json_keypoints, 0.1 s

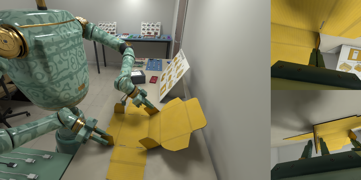R 369 -198 896, 86 10 -50, -11 99 0, 25. L 533 49 930, 70 18 -69, -17 98 9, 2. Base. Camera 611 -590 1416, -22 83 -51, 97 25 -1
{"right": {"points": [266.2, -209.8, 956.5, 371.8, -220.5, 896.2, 366.8, -176.1, 896.3]}, "left": {"points": [449.7, 27.1, 1012.8, 531.6, 59.8, 930.7, 535.3, 38.5, 928.8]}, "base": [0.0, 0.0, 0.000]}

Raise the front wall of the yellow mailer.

{"right": {"points": [266.1, -209.1, 957.4, 370.2, -207.5, 896.9, 368.0, -187.6, 896.9]}, "left": {"points": [474.6, 29.6, 1022.3, 544.1, 60.0, 928.8, 547.3, 40.3, 926.9]}}
